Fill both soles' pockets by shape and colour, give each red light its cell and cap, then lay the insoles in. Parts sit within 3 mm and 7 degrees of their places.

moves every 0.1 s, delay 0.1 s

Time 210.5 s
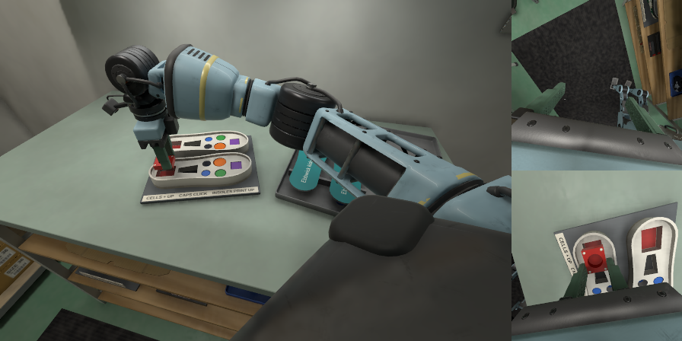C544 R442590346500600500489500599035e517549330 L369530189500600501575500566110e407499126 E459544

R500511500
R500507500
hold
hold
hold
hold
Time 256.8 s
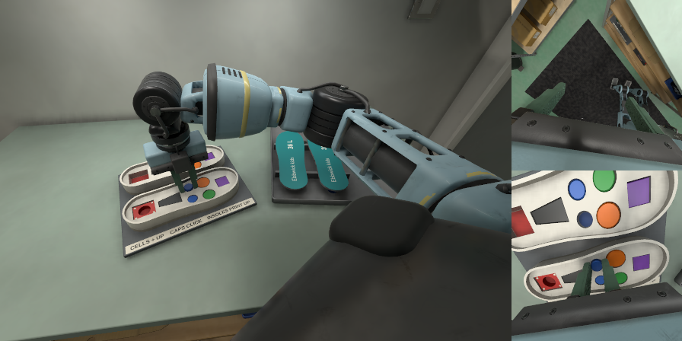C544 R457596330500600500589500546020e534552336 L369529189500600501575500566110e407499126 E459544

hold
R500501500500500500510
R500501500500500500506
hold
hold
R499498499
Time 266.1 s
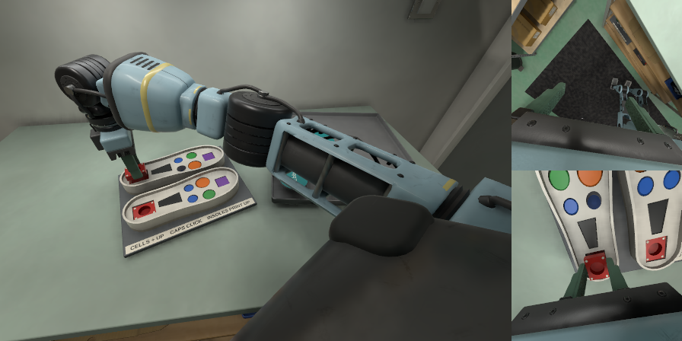C544 R424593340500600500546500411035e498547317 L369529189500600501575500566110e407499126 E459544

R501504500
R501504500
R500503500
R500502500
R500502500
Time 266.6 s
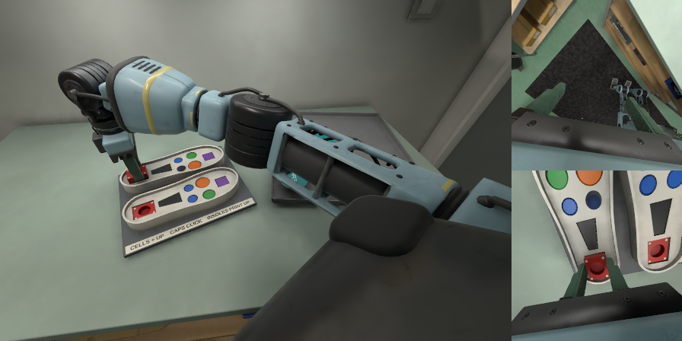C544 R424594340500600500546500411035e498548318 L369529189500600501575500566110e407499126 E459544

R500502500
R500502500
R500502500
R500502500
R500503500
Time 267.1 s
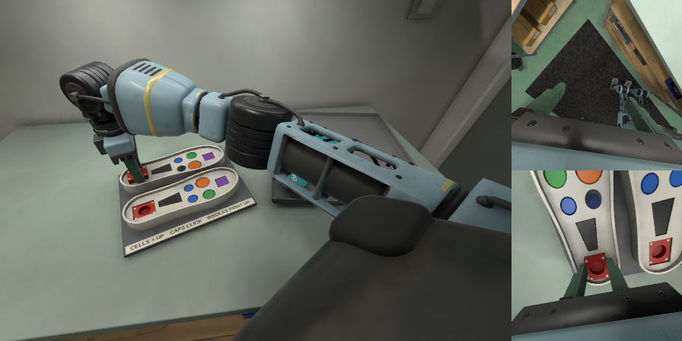C544 R424595340500600500546500411035e498548318 L369529189500600501575500566110e407499126 E459544

R500504500
hold
hold
R500501500500500500510
R500501500500500500506
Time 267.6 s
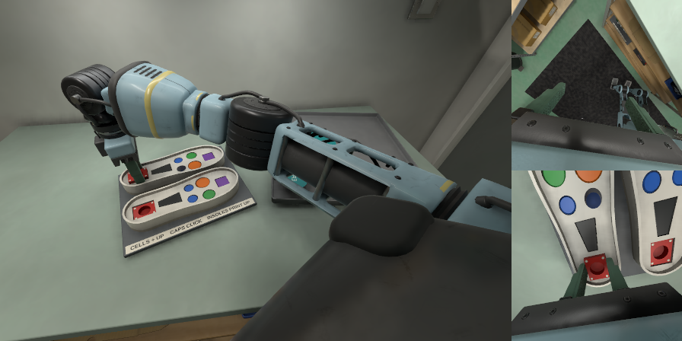C544 R424596340500600500546500411041e498549318 L369529189500600501575500566110e407499126 E459544

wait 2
R500500500
R500495500
R501488501500499500540
R504479501500496500540
R508476501500492500538
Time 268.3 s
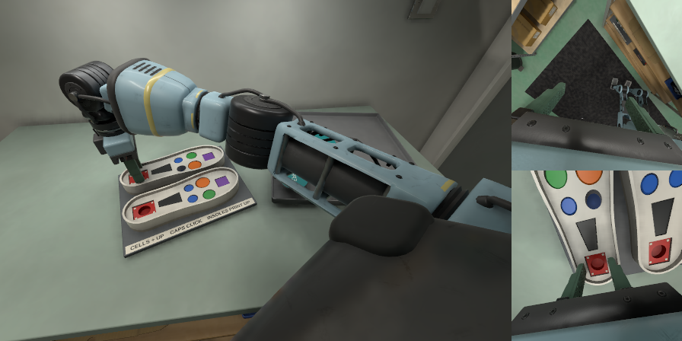C544 R425593340500600500547500412053e499546318 L369529189500600501575500566110e407499126 E459544

R516479501500484500500
R523485502500477500500
R530493504499471500500
R533498504499467500500
R535500504500466500500
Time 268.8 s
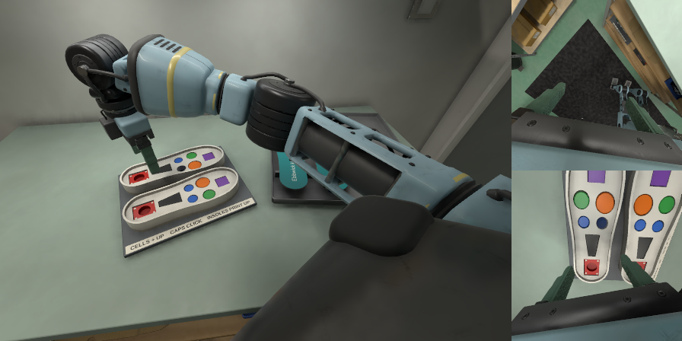C544 R436585342500600500577500436084e513546328 L369529189500600501575499566110e407499126 E459544

R535500503500466500500
R535500504500465499500e536500515
R535500504499465499500e537493513
R535500504499465500500e537491512
R535500504499465500500e536498509
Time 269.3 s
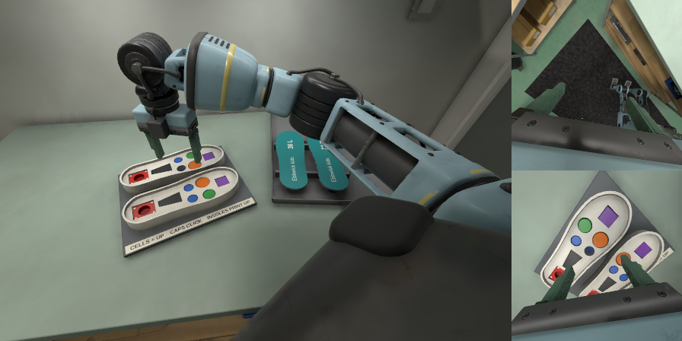C544 R455585344500600500600500496084e533545337 L369529189500600501575499566110e407499126 E459544

R535501504499465500500e534502507
R534499505500465500500
R535501504500465500500
R535500504500465500500
R535500504499465500500
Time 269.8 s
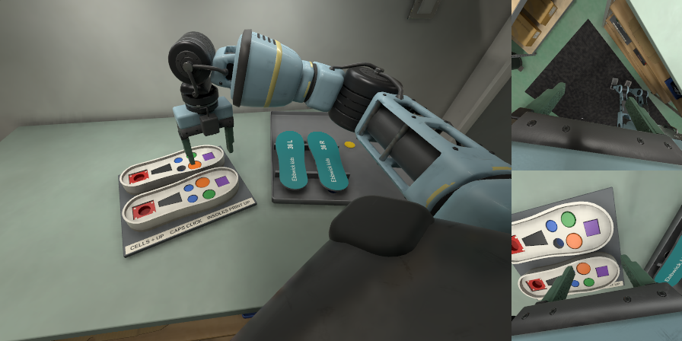C544 R474585346500600500582500558084e552546339 L369529189500600501575499566110e407499126 E459544

R535500504499465500500
R535500504500465500500
R535500504500465500500
R535500504500465500500
R535500504500465500500
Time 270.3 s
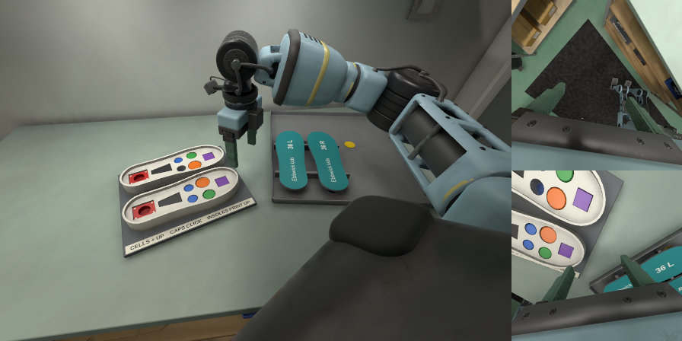C544 R493585349500600500530500595084e570546338 L369529189500600501575499566110e407499126 E459544

R535500504499465500500
R535500504499465500500e530496491
R535500505500465500500e532496489
R535499504500465500500e531496488
R534500504500465500500
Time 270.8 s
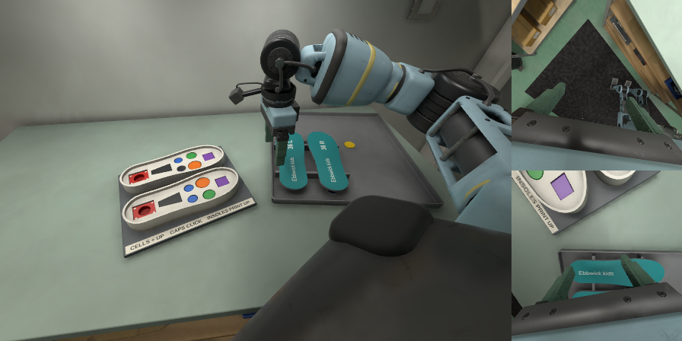C544 R512585351500600500466500594084e587545332 L369529189500600501575499566110e407499126 E459544

R534500504500465500500
R535500504500465500500
R535500504500465500500
R534500504500465500500
R533500504499466500500
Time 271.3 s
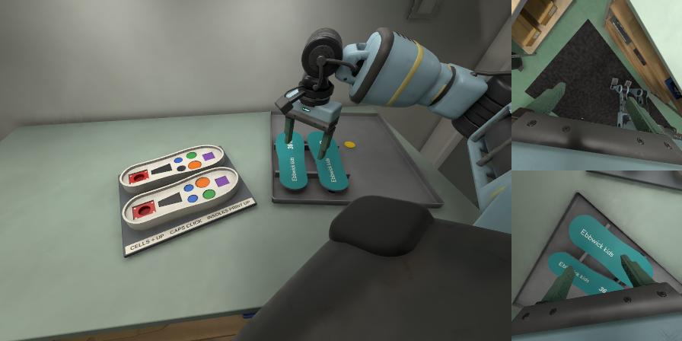C544 R530585353500600501416499554084e603544324 L369529189500600501575499566110e407499126 E459544

R530500504499469500500
R526500503500474500500
R520501502500480500500
R515502502500485500500
R509504502500491500500
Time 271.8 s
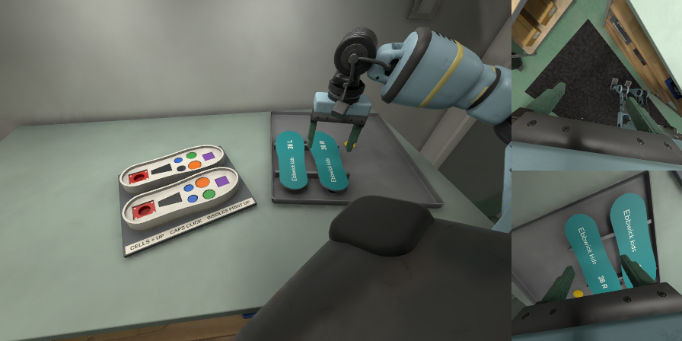C544 R544585355500600500400500509084e611543317 L369529189500600501575499566110e407499126 E459544

R504505501
R501504500500499500500
hold
hold
hold
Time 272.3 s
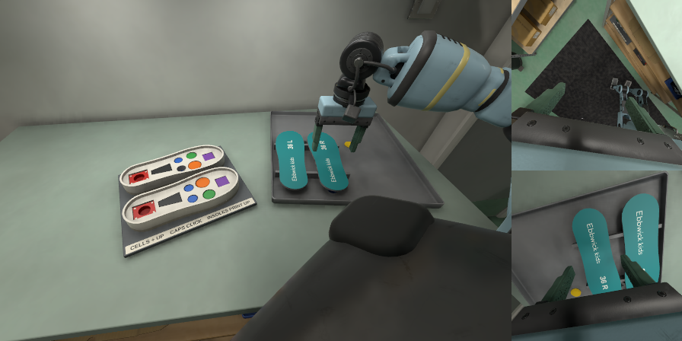C544 R546586356500600500400500503084e612543316 L369529189500600501575500566110e407499126 E459544

hold
R500507500
R501515501
R502521501
R502522502
R502519501
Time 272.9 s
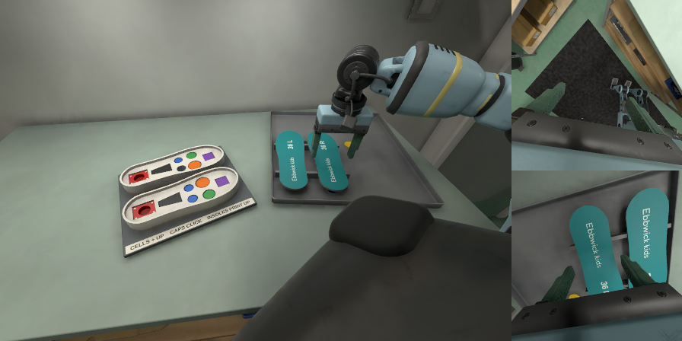C544 R546594356500600500400500503084e613543315 L369529189500600501575500566110e407499126 E459544

R501514501
R500508500
R499505500
hold
R500501500500500500479
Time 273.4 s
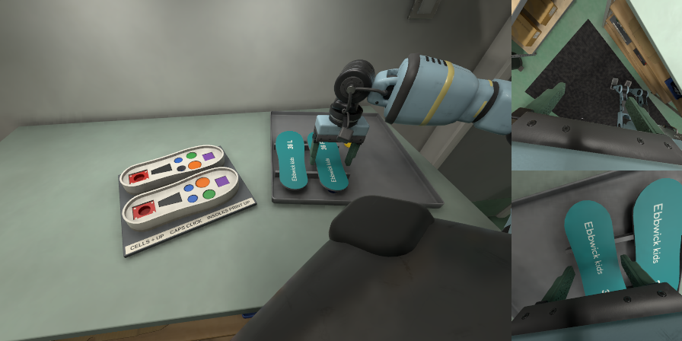C544 R546599356500600500400500503084e613543315 L369529189500600501575500566110e407499126 E459544

hold
hold
hold
R500499500
R500495500500500500492
R500490499
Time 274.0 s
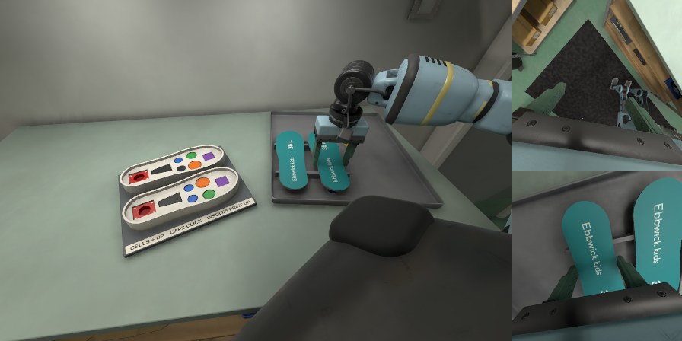C544 R547599356500600500400500503070e613543315 L369529189500600501575500566110e407499126 E459544

R498486497500502499500
R494485494500504500500
R487489487500509500500
R481495479500514500500
R474499471500518499500
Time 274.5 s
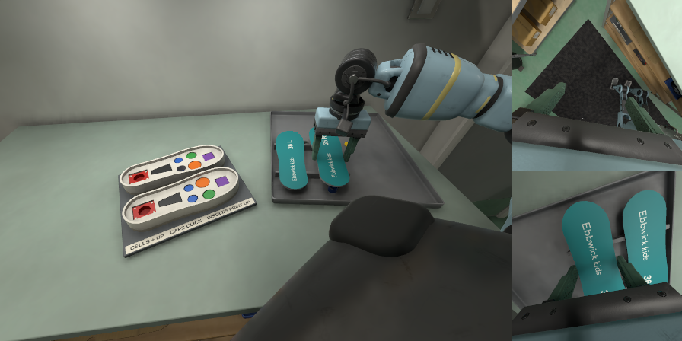C544 R543592352500600500401500513070e611543317 L369529189500600501575500566110e407499126 E459544

R469500466500522499500
R466500463500524500500
R466500462500525500500
R466500461500525500500e474504519
R465500462500526500500e468503521
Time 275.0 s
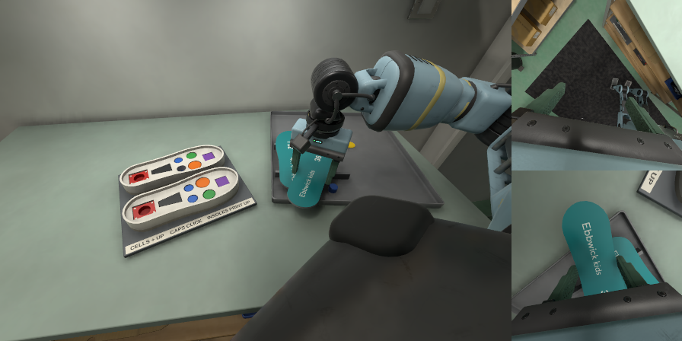C544 R526592333501600501415500552070e601546325 L369529189500600501575500566110e407499126 E459544

R465500462500526500500
R466501462499525500500
R466500462500525500500
R467500463500524500500
R471500468500522500500
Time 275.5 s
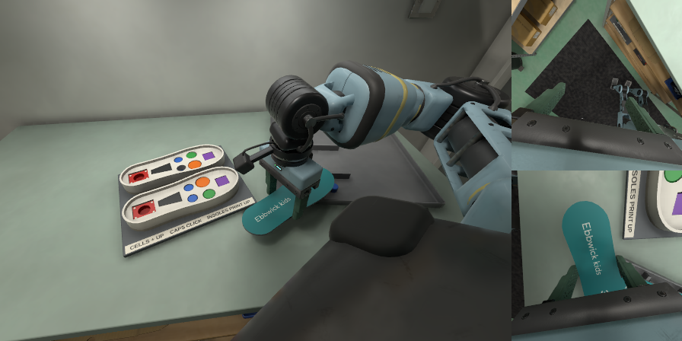C544 R507592312500600501447500585070e578549336 L369529188500600501575500566110e407499126 E459544

R475500472500519500500
R480501478500515500500
R484502483500512500500
R489508488500509500500
R493515492500505501500e490505499
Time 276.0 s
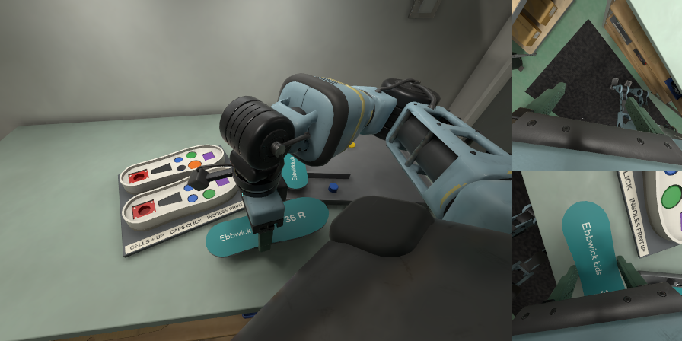C544 R496593299501600500474500597070e561551339 L369529188500600501575500566110e407499126 E459544

R497521496500502501500
R500523499
R501520500
R500514501500500500500
R500508501
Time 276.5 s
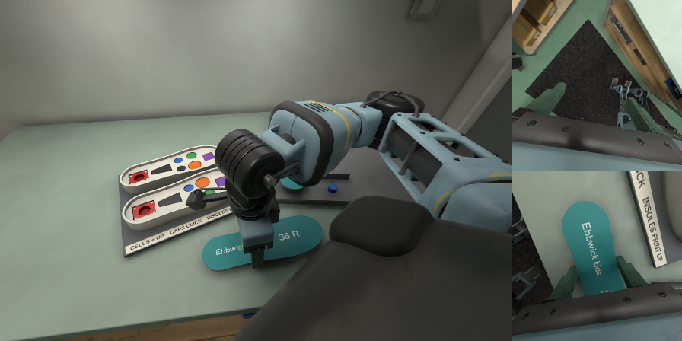C544 R495604298500600500477500597070e561557338 L369529189500600501575500566110e407499126 E459544

hold
R500500500
hold
hold
R500500500500500500512
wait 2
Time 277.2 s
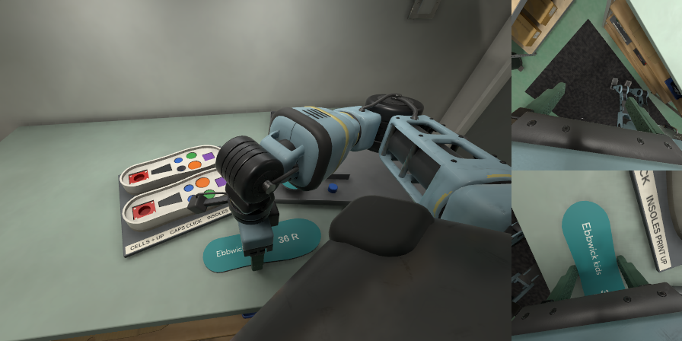C544 R495605298500600500477500597082e561557338 L369529189500600501575500566110e407499126 E459544

hold
R500497500
R500492500
R502486501500500500460
R505480503500500500460
R511479509500500500460
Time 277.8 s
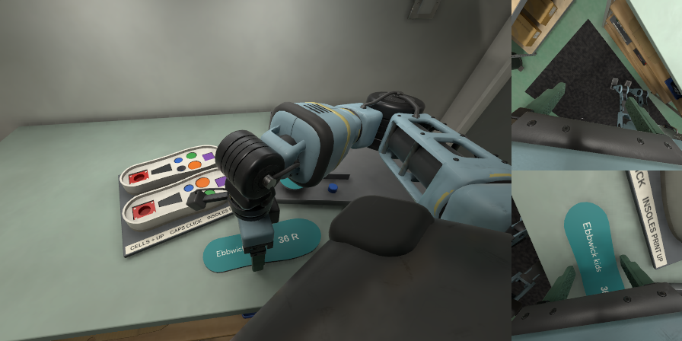C544 R495601298500600500477500597071e562554338 L369529189500600501575500566110e407499126 E459544

R519482515500500500469
R528489521
R535495525
R539499528
R541500530
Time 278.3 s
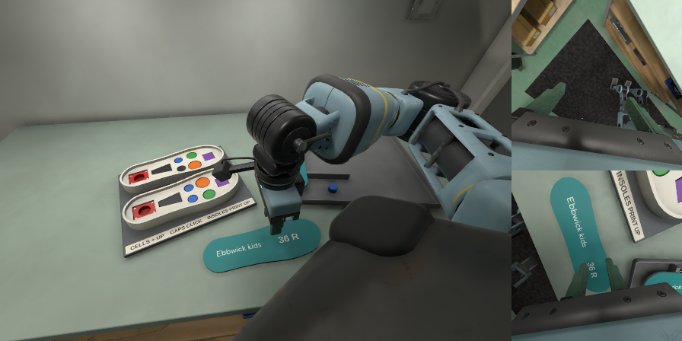C544 R509594309500600500477500597032e585550333 L369529189500600501575499566110e407499126 E459544

R541500530
R541500530
R540500530
R539500529500500500500
R536500527
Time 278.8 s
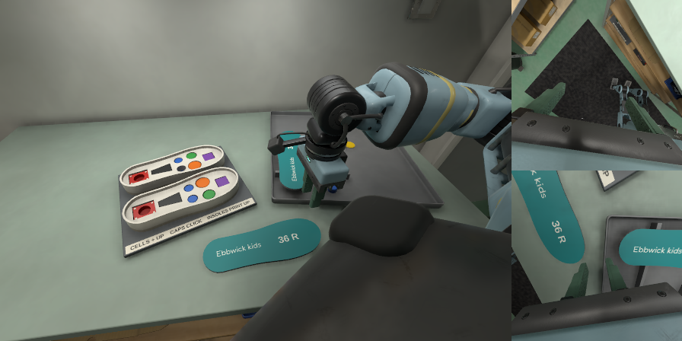C544 R531594325500600500477500597032e610544318 L369529189500600501575499566110e407499126 E459544

R531500523
R524501518
R518502513500500500500
R512503509e506501494
R506505505
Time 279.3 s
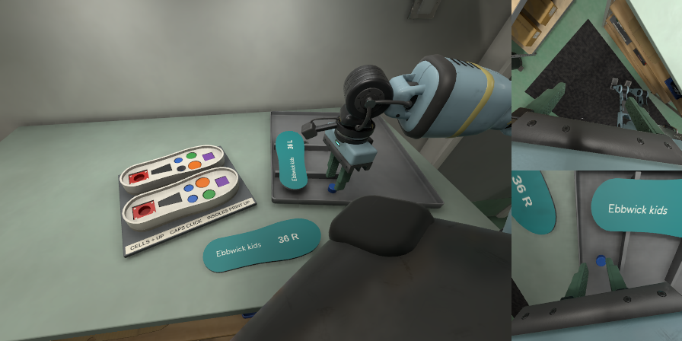C544 R545595335500600500477500597032e618541309 L369529189500600501575499566110e407499126 E459544

R502504502
hold
hold
hold
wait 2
R498506500
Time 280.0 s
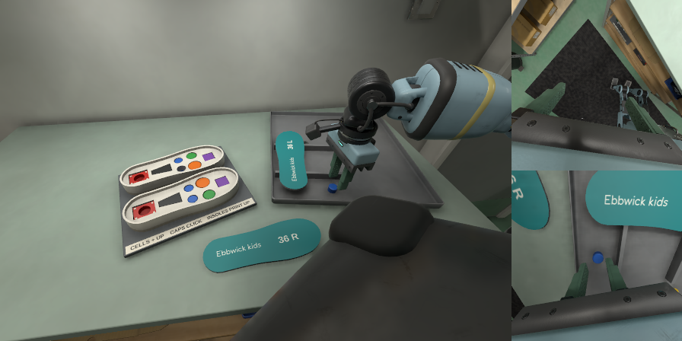C544 R546596336500600500477500597032e618541309 L369530189500600501575500566110e407499126 E459544

R497511500
R498513500
R499511501
R500507500
R500504500
